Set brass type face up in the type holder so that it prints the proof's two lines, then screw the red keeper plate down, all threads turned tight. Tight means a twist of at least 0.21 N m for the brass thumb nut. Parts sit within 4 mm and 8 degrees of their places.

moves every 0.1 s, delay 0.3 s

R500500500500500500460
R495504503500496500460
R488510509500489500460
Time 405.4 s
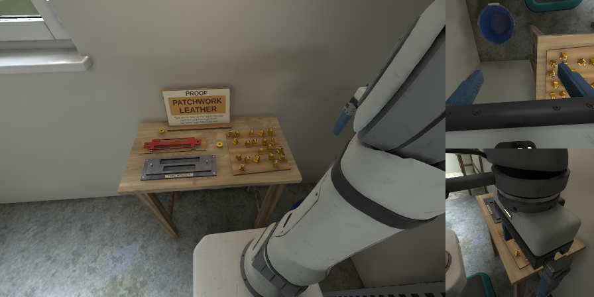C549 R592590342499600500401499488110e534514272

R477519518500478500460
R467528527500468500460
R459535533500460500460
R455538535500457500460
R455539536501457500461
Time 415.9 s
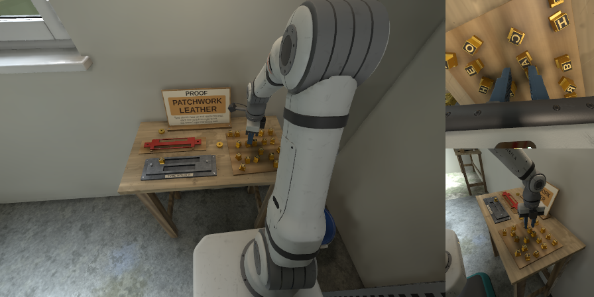C549 R533641382499600500519500598024e532523311

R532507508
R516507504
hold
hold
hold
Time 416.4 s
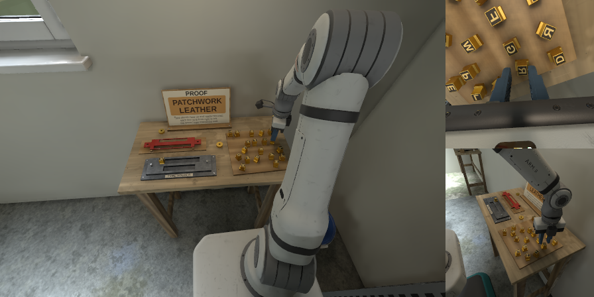C549 R554644387500600500524501597024e541526316

hold
R501505500500501500500
R502510500
R502514500
R501513500
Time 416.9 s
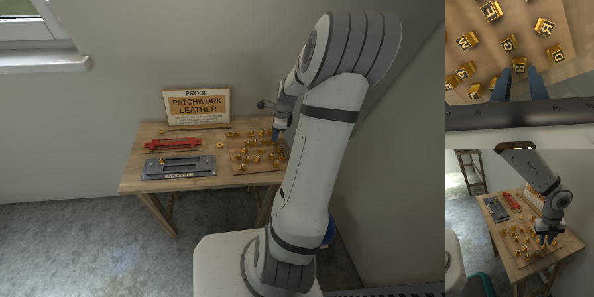C549 R554644387500600500524500597024e541527317

R500509500
hold
hold
hold
R500500500500500500476
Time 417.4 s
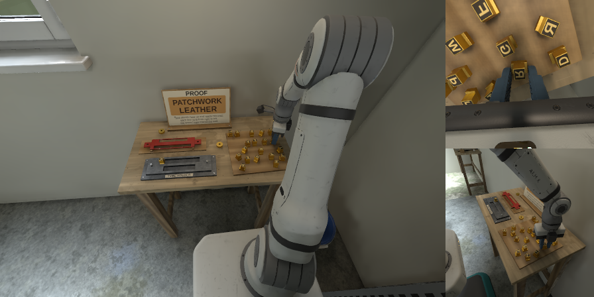C549 R555649387500600500525500597024e541528320

hold
hold
hold
hold
hold
R500495500
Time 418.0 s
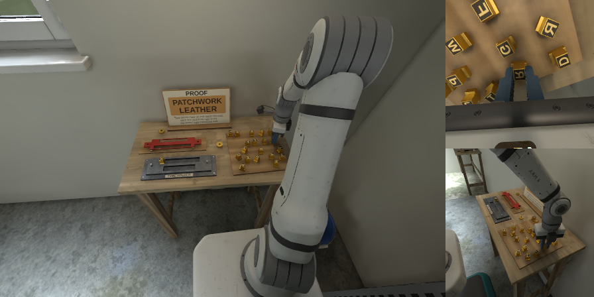C549 R555649387500600500525500597015e541528320

R500488500
R500480500
R500476500
R493475499
R480477495500498500500
R463483491500497500500
R449492487500496500500
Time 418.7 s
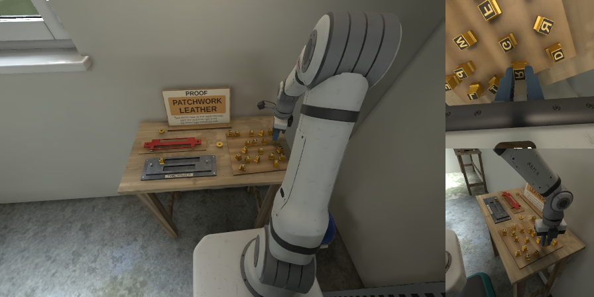C549 R555642387500600500525500597015e540525315

R440498485500495500500
R437500485500494501500
R437500485500494501500
R437501485500495501500
R436500484500495501500
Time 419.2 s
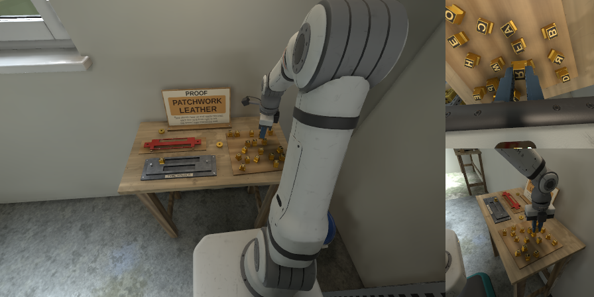C549 R533636382501600500519500598015e531521307

R436500484500495501500
R437500484500494501500
R437500485500494500500
R436500485500495500500
R436500485499495501500
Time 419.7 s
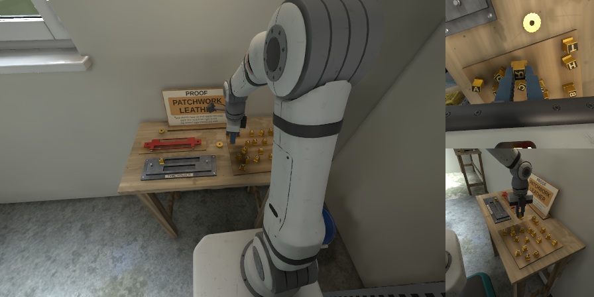C549 R502636374500600500510500600015e520521303

R436500485499495501500
R437500485500494501500
R437500485500494501500
R438501485500495501500
R445505487500496501500
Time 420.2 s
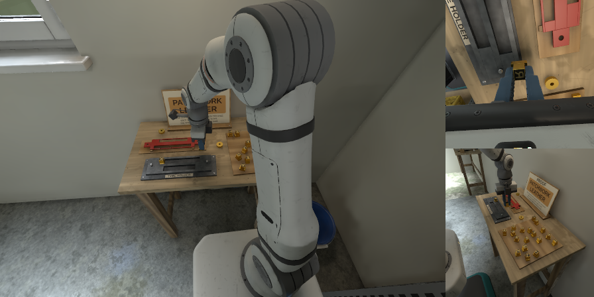C549 R470637366501600500500500600015e508523303

R456512490500496501500
R471518494
R484521497
R493518499500500500500
hold
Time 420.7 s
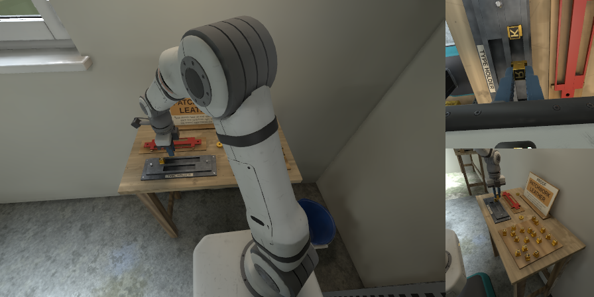C549 R444640360500600500492500600015e496528305

R500502500
hold
hold
R499501500
R498502500
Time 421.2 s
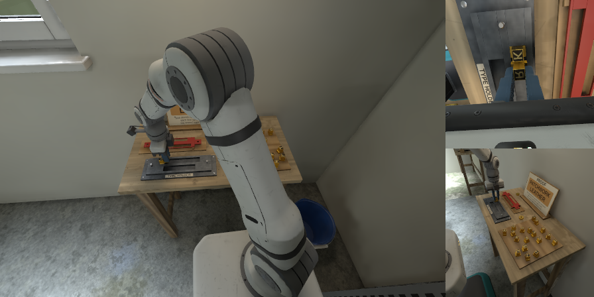C549 R441645359500600500492500600015e493530307

R497504500
R498506500
R498508500
R498508500
R498505500
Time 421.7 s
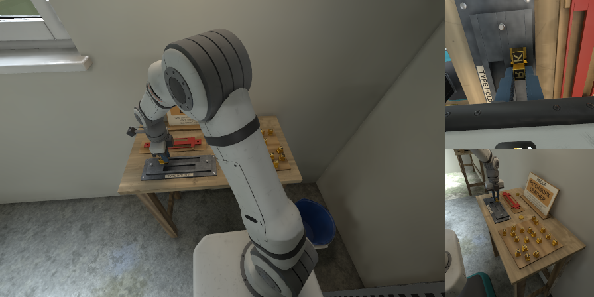C549 R441647359500600500492500600015e492530308

hold
hold
hold
R498500500500500501510
R498500500500500501507
hold
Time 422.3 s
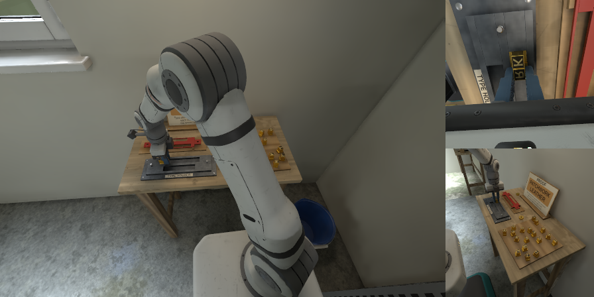C549 R440649359501600500492500600015e491531309

hold
R501494500
R501485500
R508477500500499500500
R520475501500496500500
